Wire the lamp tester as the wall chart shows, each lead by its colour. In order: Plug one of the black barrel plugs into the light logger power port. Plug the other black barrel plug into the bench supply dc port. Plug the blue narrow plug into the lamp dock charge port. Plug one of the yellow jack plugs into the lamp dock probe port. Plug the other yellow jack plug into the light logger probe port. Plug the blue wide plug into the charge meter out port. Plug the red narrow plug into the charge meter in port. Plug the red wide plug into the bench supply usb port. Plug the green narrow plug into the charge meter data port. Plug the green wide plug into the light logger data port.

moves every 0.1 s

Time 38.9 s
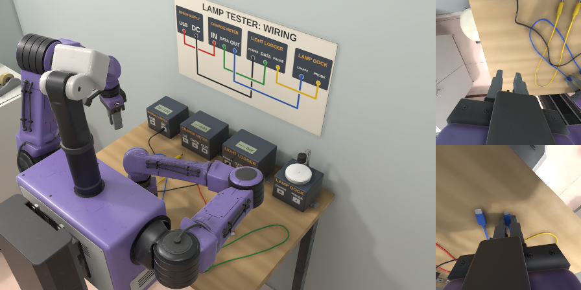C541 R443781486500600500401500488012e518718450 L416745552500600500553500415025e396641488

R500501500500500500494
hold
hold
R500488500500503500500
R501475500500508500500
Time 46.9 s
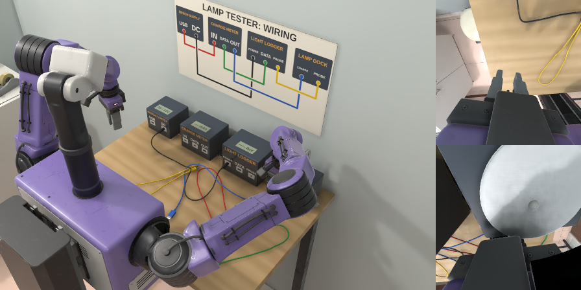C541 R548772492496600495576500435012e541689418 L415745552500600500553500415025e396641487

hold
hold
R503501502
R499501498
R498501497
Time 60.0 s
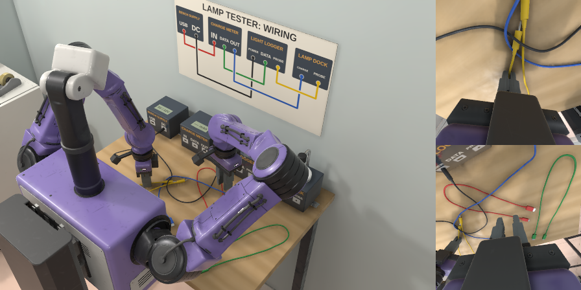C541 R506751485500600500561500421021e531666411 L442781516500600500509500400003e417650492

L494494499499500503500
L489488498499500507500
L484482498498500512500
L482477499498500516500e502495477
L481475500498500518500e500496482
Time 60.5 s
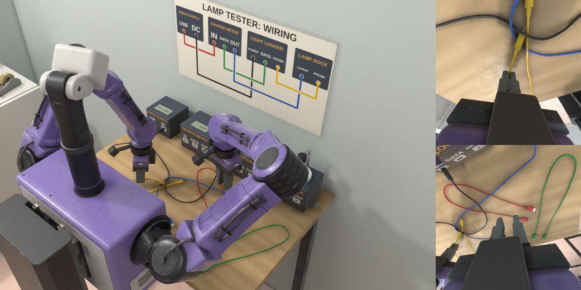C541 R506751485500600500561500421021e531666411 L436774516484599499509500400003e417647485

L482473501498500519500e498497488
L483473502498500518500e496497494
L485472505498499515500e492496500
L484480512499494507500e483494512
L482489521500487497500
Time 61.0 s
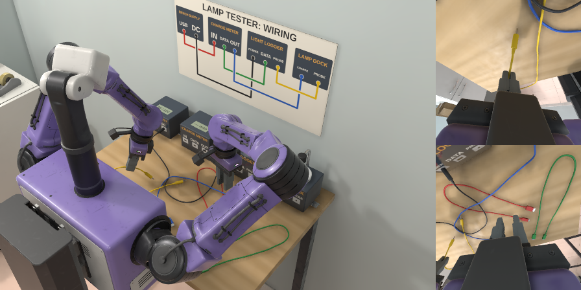C541 R506751485500600500561500421021e531666411 L429763519465593496513500401003e413645483

L482499526502482490500
L483504527504480487500
L486509525506479487500
L489513524507478487500
L490519522507478488500
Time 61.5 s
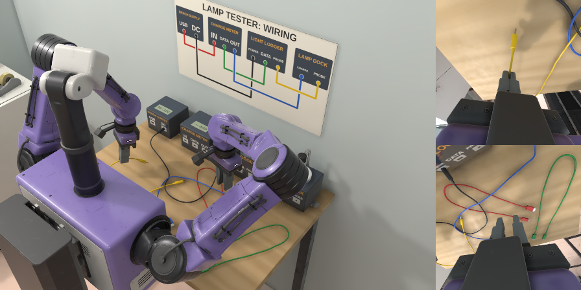C541 R506751485500600500561500421021e531666411 L422766531487599493545500411003e403644492

L490525519507479488500
L488529512507483490500
L487530503506488493500
L488525496504493497500
L490519493
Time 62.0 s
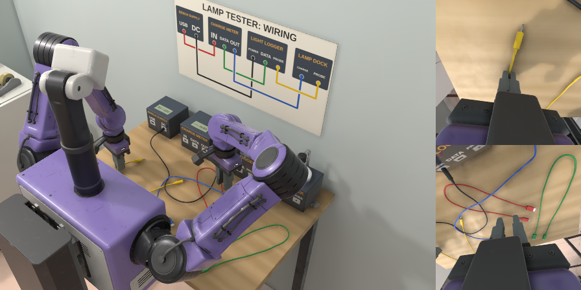C541 R506751485500600500561500421021e531666411 L417779534500600500563500422003e400647502

L494511495
L497505497500500500517
hold
hold
L501499500
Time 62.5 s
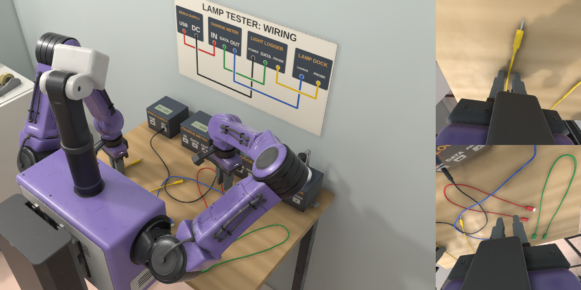C541 R506751485500600500561500421021e531666411 L416781533500600500563500423020e401648504

R498500501500500500504 L501497500500500500505
R488504510500503500500 L501485501
R476509521500507500500 L499472502
R465514531500511500500e477501542 L497459507500502500500
R458517537500514500500e471504548 L494454514500503500500
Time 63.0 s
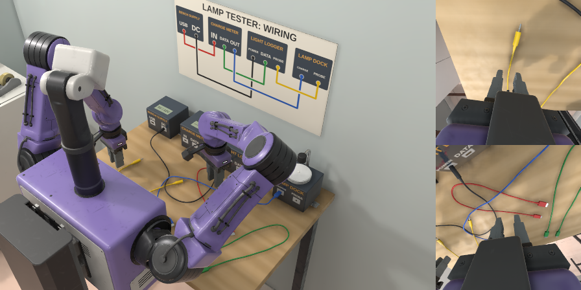C541 R499754492500600500555500417025e526665420 L416772534500600500563500422025e397644497

R454518540500516500500e466507550 L490455525500504500500
R454518542501517500500e462509548 L487459534499505500500e482494489
R454518541501517500500e460513544 L485464540499505500500e489498497
R456518540501516500500e460516540 L485468540500505500500e493501502
R461516534501512501500e465517533 L487473535500504500500e494501505
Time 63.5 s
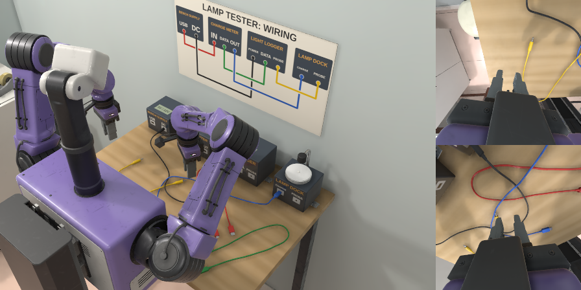C541 R477763512500600499530499405025e509670442 L410752551500600500556500417025e388641491

R469512528501509501500e472516525 L489478528e494502506
R481507517e483511514 L493486517
R492503507e492505506
R499501501501501500500e499500501
hold
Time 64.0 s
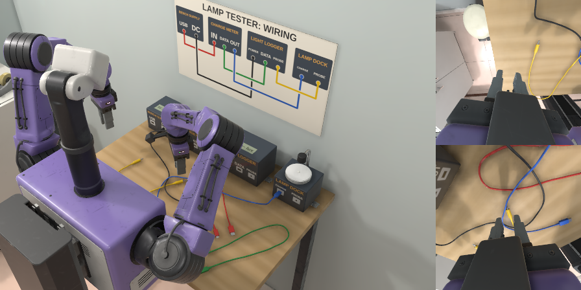C541 R471766518500600500524500403025e502675449 L408747556500600500555500417025e387641493

hold
R494510498501496500493
R487520495500491500500
R483529493500489500500
R485530493500490500500
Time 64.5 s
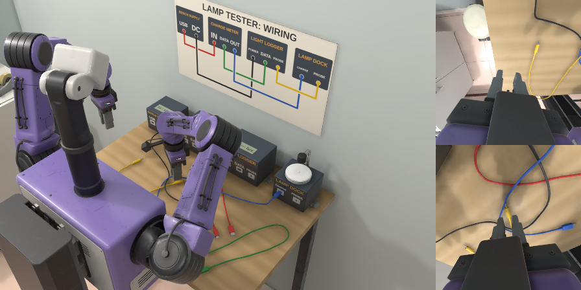C541 R466774517500600500534500406018e501677451 L408747556500600500555500417025e387641493

R490527495501493500500e498513507
R495522497
R499513499
R501505500500500500500
R506501503
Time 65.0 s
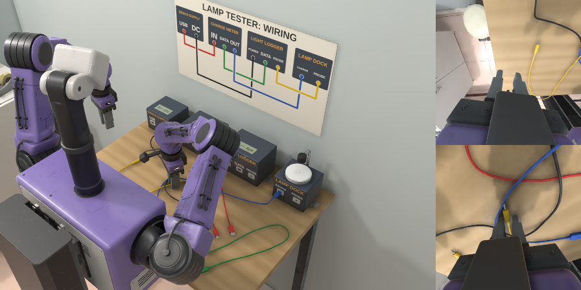C541 R465781516500600500538500407018e500681453 L408747556500600500555500417025e387641493

R510500505
R510499504
R506498502
hold
hold
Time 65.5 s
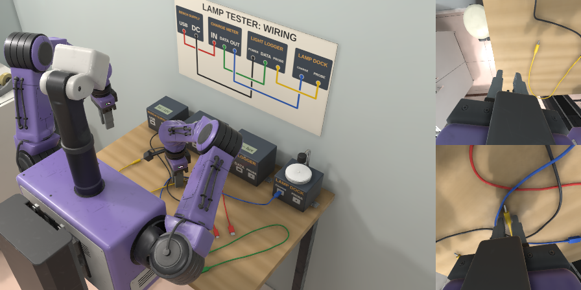C541 R468780517500600500538500407018e501682453 L408747556500600500555500417025e387641493

R499499500500500500492
hold
hold
R500500500500500500497
hold
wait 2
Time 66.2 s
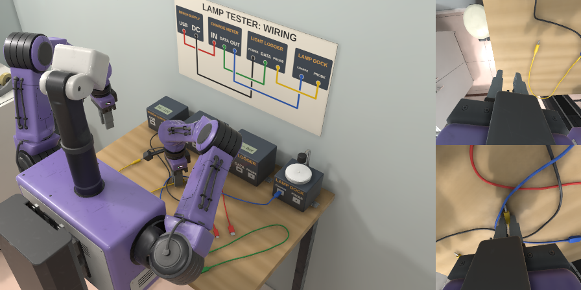C541 R468780517500600500538500407010e501682453 L408747556500600500555500417025e387641493

R500502500
R500504500
R500505499
R500504499500500500495
hold
R500503499
R500502499
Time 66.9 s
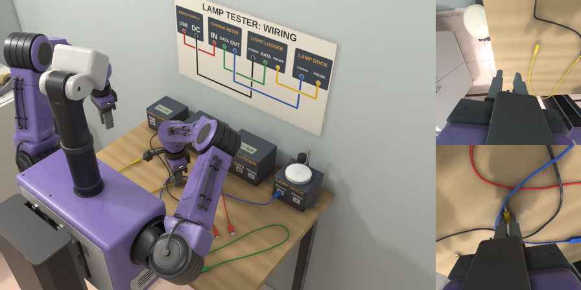C541 R468781517500600501538501407010e501682453 L408747556500600500555500417025e387641493

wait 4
R497501498
R494500497
R491498495
R491494495
R493484497e501492496
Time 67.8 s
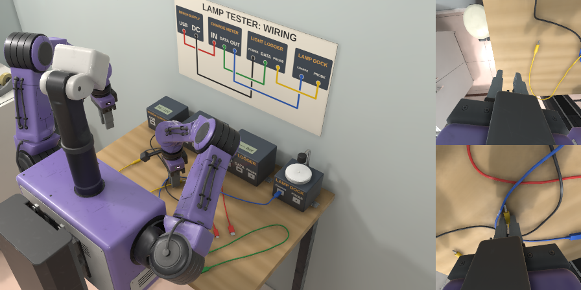C541 R465780516500600500538500407010e500681453 L408747557500600500555500417025e387641493

R498473498500499500500e504487492
R508463496500497500500e511481486
R519459491500496500500e518478480
R533468484500494500500e528480475
R546481478499493500500e535486472
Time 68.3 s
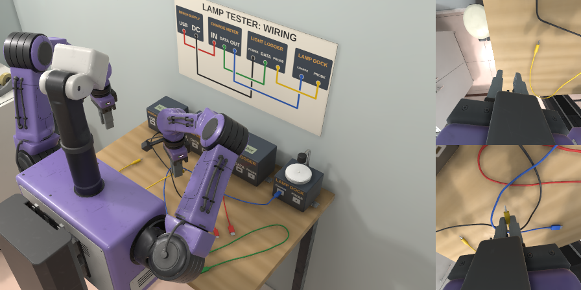C541 R470765513500600501542501409010e506672446 L408747557500600500555500417025e387641493

R554493474499492499500e538492470
R557498474499492499500e539496468
R557501473499491499500e538499467
R556501473500490500500e537502465
R556501473500490500500e534504464
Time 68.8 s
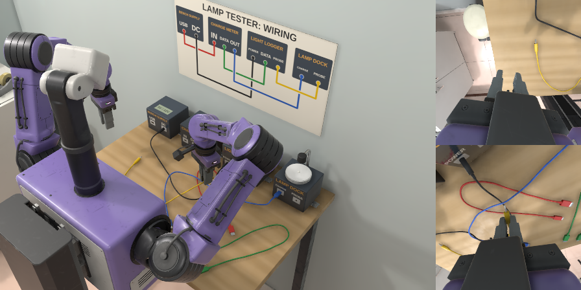C541 R495763500500600501554501416010e523670430 L408747557500600500555500417025e387641493

R556501474500490499500e532506463
R557501474499491499500e529508463
R556501473499491499500e527510462
R556501473500491499500e524511461
R556501474500491499500e521512461
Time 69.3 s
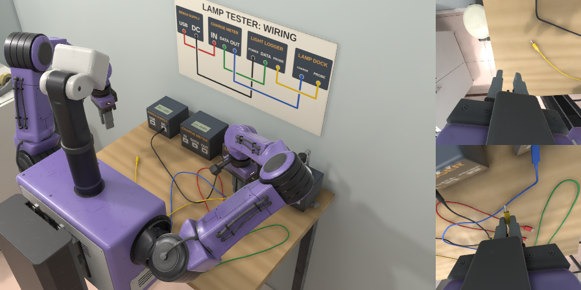C541 R520763488501600502566501425010e536674412 L408747556500600500555500417025e387641493

R556501474500491499500e518513463
R556501474499492500500e516515465
R556503475500493500500e513515468
R553507479500494499500e511516474
R543515490
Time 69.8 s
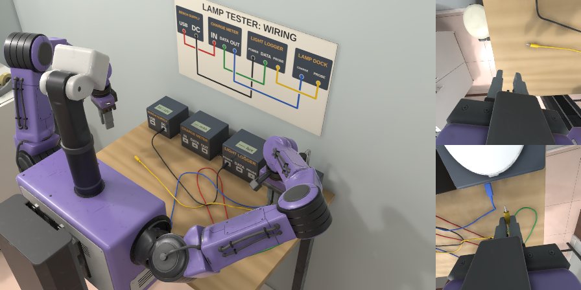C541 R546764475500600502575501434010e543681395 L408747556500600500555500417025e387641493

R531523502
R520522510
R513514513
R507506509
R503501504500500500500
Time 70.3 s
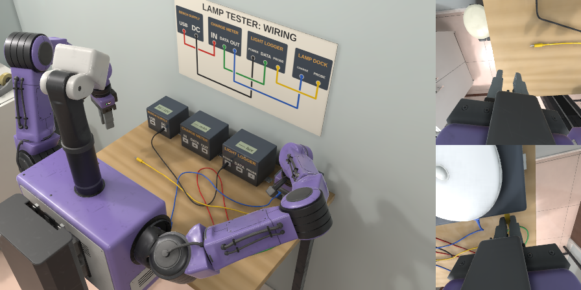C541 R556772478501600502576500435010e545686400 L408747557500600500555500417025e387641493

hold
hold
hold
hold
R501500502
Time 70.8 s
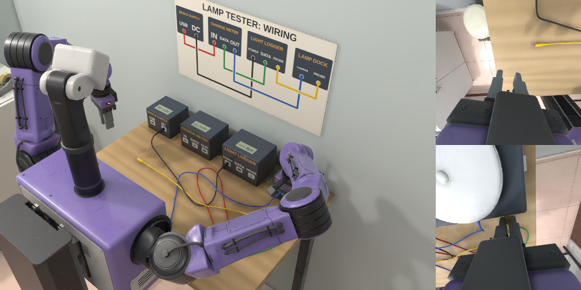C541 R556772478501600501576500435010e545686400 L408747556500600500555500417025e387641493

R503500505
R505500506
R505501507
R507500509
R509500511
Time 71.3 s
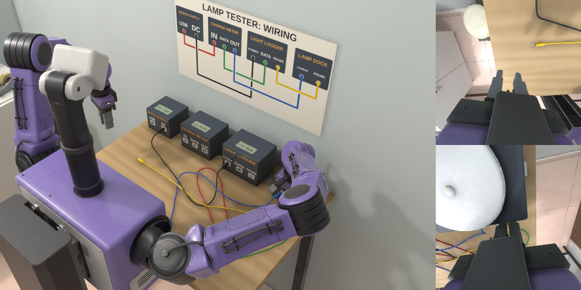C541 R558772480501600501576500435010e544686403 L408747556500600500555500417025e387641493

R510501513
R511501514e500506509
R509501512
hold
hold
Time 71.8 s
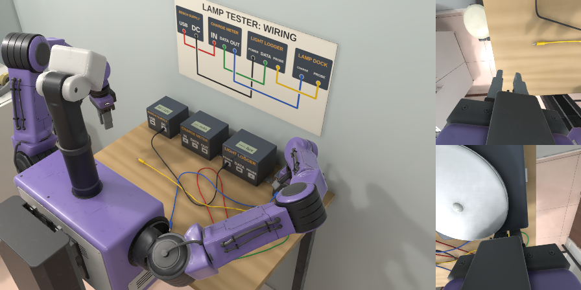C541 R559772482500600499576500435010e544688407 L407747555500600501555500417025e387641493

hold
hold
R502501503
R499501499
R498500498
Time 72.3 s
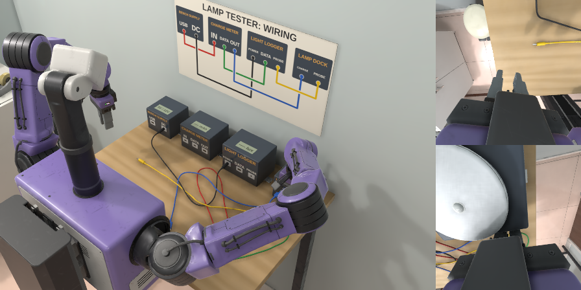C541 R559772482501600501576500435010e544687405 L407747556500600500556500417025e387641493

hold
R498500499
L500500499
hold
R498500499500500500512 L499500500
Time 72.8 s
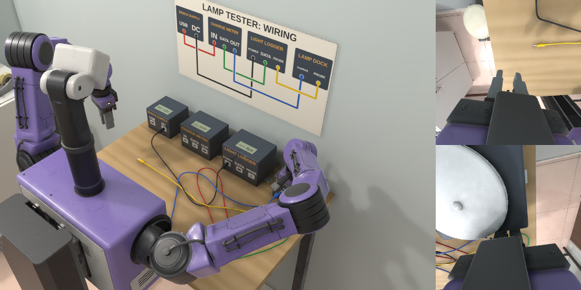C541 R559772482501600502576500435010e544687404 L408747557500600500555500417025e387641493

hold
hold
hold
R500497499 L502501499500498500500
R498485496 L511507496500485500500
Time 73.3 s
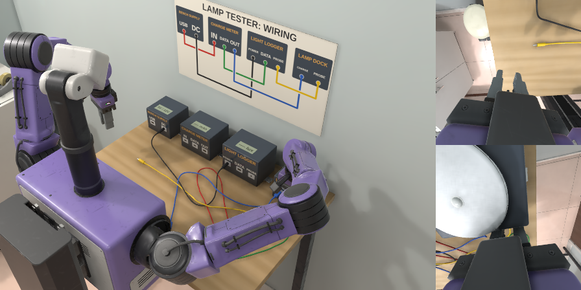C541 R559772482501600502576500435022e544687404 L408747556500600500556500417025e387641493

R496472491 L521513492500469500500
R494464479500497500500e499487472 L526517489500457500500
R494463467499494500504e500490460 L525517489500452500500
R495468455499491501500 L523516490500451500500
R495474448499490501500 L522514490500451500500
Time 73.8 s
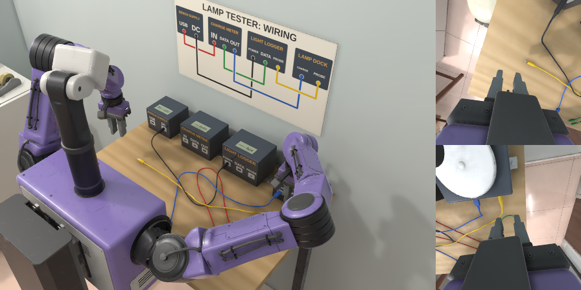C541 R556757471501600502580500440026e544682389 L418754552500600500594500466025e403643491

R495480444499488501500 L522515491500451500500
R495481443498488501500 L522515491500451500500
R496482444498488501500e494525443 L523515491500451499500e526510495
R496482446498489501500e492533447 L524516491500451499500e518508498
R496485453498491500500e492536457 L524517490500454500500e510506503
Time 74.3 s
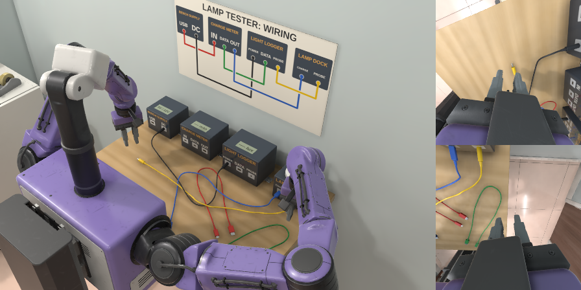C541 R554748446500600502589501455026e541691362 L428762547500600500590500543025e417648488

R496488463498494500500e493534469 L524517490500459500500e506505505
R498493478 L516511493500474500500e502503504
L508505498500488499500
R500499498499499500500
hold
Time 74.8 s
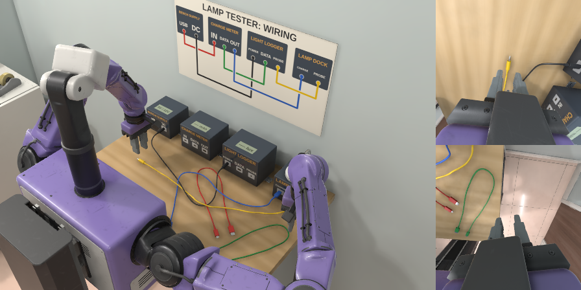C541 R553745436500600501592500460026e538700353 L435766545500600500567500574025e419650490

L499500500
hold
hold
L501511499501499500500
L502522498501497500500
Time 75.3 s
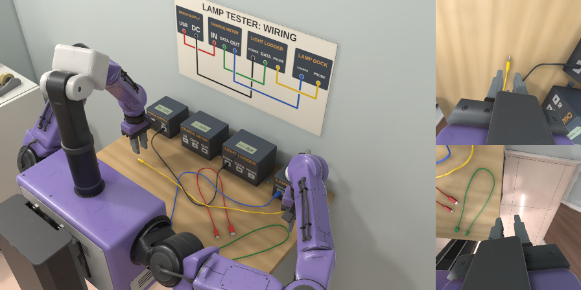C541 R553745436500600501592500461026e538700353 L435767545500600500567500574025e419650490

L502530497500497501500
L502530498500497500500
L501526499
L500520500
L500511500
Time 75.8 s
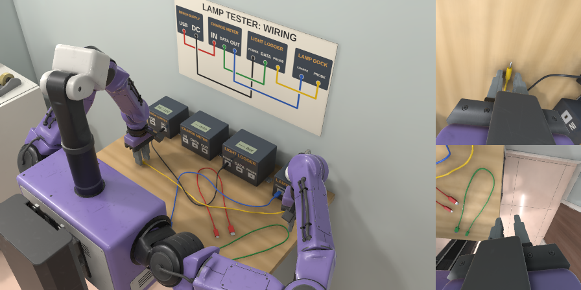C541 R553745436500600500592500461026e538700353 L436780544500600500564500576025e423656497

hold
hold
hold
L499500500500500500475
hold
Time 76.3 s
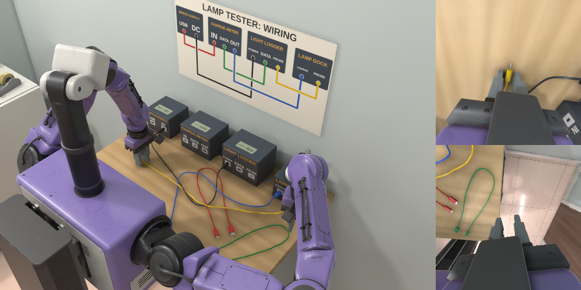C541 R553745436500600501592500461026e538700353 L436781544500600500565500576010e423656498

hold
hold
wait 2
L500487500500501500500
L502473499500504500500
L510459495500510500500e488480473
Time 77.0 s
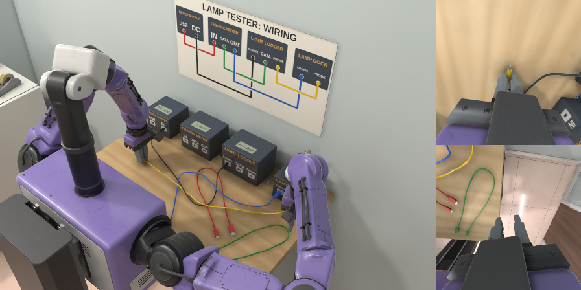C541 R553745436500600500592500461026e538700353 L436776544500600501566499575009e422654495

L519455489500517501500e484479473
L535466482500523501500e486485481
L548481477500527501500e491493492
L556494473499530500500
L559499472499532500500e504504505
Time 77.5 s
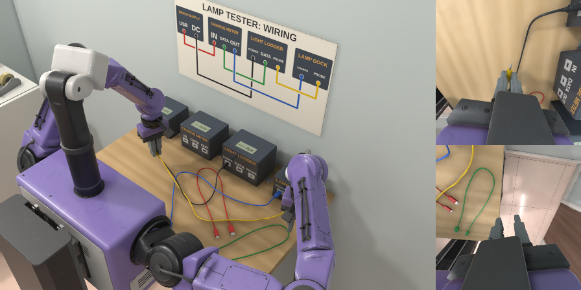C541 R553745436500600500592500461026e538700353 L452763535499600501588500547009e417648487

L559501471500533500500e508507508
L559501471500534500500e510509512
L559500471500535499500e513512512
L559500471500535499500e516515511
L559501471500534499500e518518513
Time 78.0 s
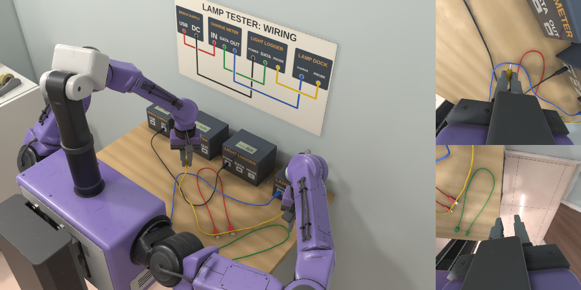C541 R553745436500600500592500461026e538700353 L476764522499600502600501500009e423653491

L559501471500533499500e521522513
L559501471500532499500e523526515
L559501471500530499500e524531515
L558502471500527500500e526537516
L557505474500523499500e528544515
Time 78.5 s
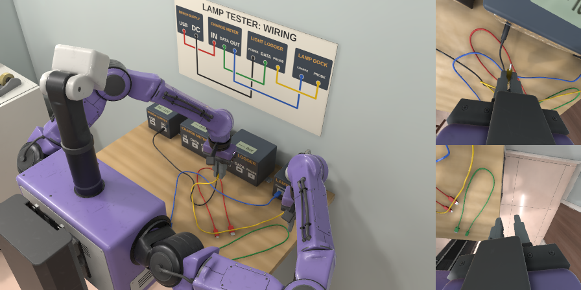C541 R553745436500600501592500461026e538700353 L506764507500600502585501447009e434666498

L548515486500516499500e526548515
L536524499500508499500e522548514
L523524509e515539510
L515517513
L508508509
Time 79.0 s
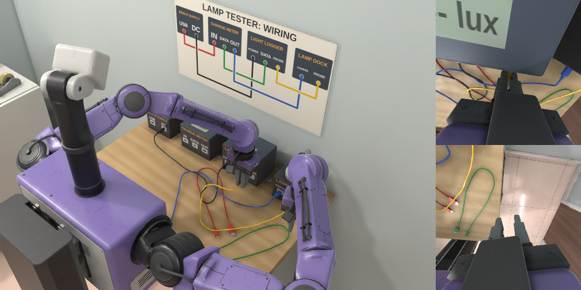C541 R553745436500600500592500461026e538700353 L522772505500600501576501435009e443686502

L503503504
hold
hold
hold
L502499503
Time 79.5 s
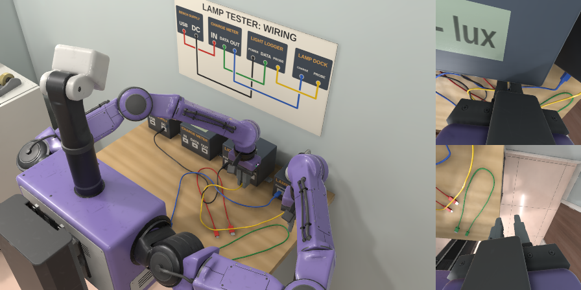C541 R553745436500600500592500461026e538700353 L523773506501600502576500435009e444687502

L504498505
L505498506499500500500
L505499507
L506500509
L508500510
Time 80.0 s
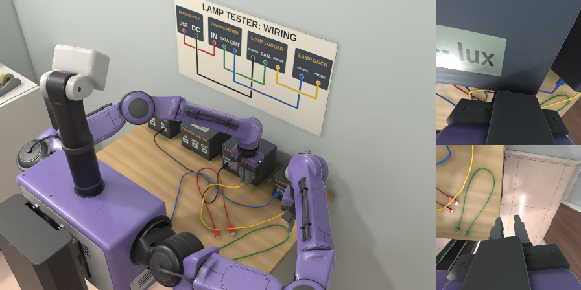C541 R553745436500600501592500461026e538700353 L525772509501600500576500435009e445690502

L509499512501500499500
L509500512
L508500511
hold
hold
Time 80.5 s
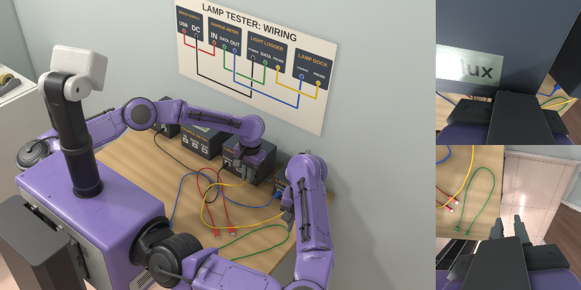C541 R552745435500600501592500461026e538700353 L527772511500600500576500435009e447695502

L505500507
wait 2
L502500503
L499500499
L498500499
hold
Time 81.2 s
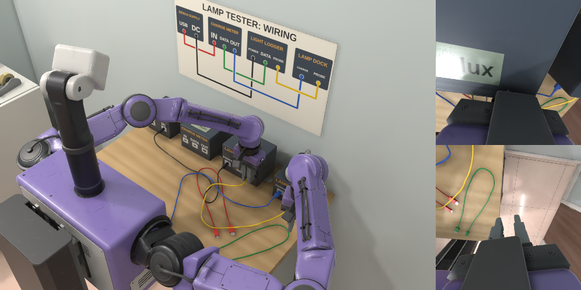C541 R553745436500600500592500461026e539700354 L527772511502600501576500435009e446692502

hold
hold
hold
L499499498500500500512
hold
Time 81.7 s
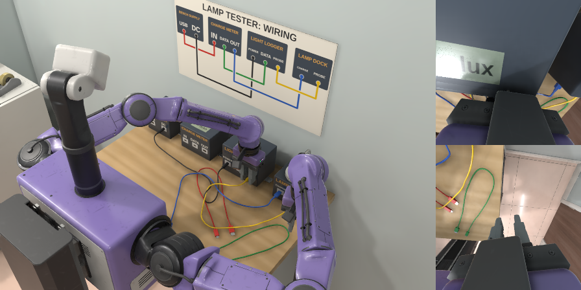C541 R553745436500600500592500461026e538700353 L527772511502600501576500435021e446692502

L499499499
hold
L499498500
L497485497
L492472492500502500500
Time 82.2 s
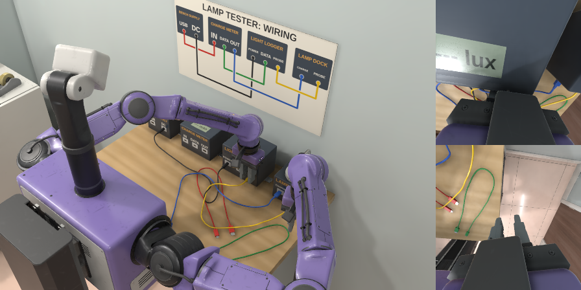C541 R553745436500600500592500461026e538700353 L526769510502600501576500435021e445690502

L479469483500515501500e481464507
L467476476499531501509e472461514
L460487472499543501500e469466518
L459496473499548501500e470476520
L461502474499549501500e473486520
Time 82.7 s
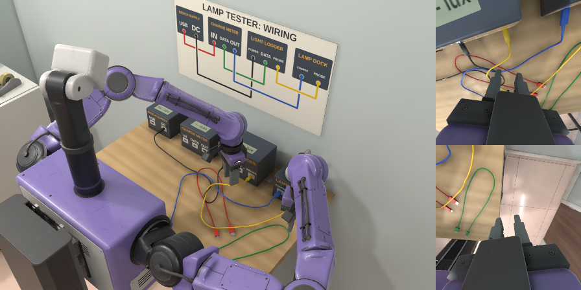C541 R553745436500600501592500461026e538700353 L510761500502600501531500405030e434674508

L463504476499550501500e476493521
L465504477500550501500e478497520
L466504477500550501500e480500520
L466504478500549501500e481503519
L466504478500549501500e483506518
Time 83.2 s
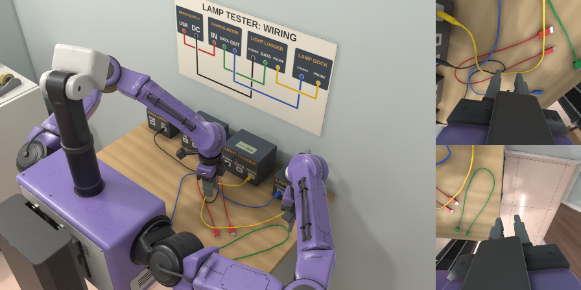C541 R553745436500600501592500461026e538700353 L494763489501600500454500411030e424672517

L467504479500549501500e483507517
L466503478500549501500e485508516
L465504478500549501500e485509516
L464504477500549501500e487510515
L462504475500549501500e488510513
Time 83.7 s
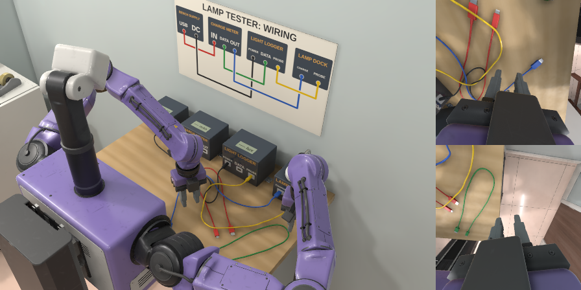C541 R553745436500600501592500461026e538700353 L478765480500600500404500471030e417676525

L461504474500547501500e488510512
L463504476500540501500
L468503479500531500500
L479502487499519500500
L490501494
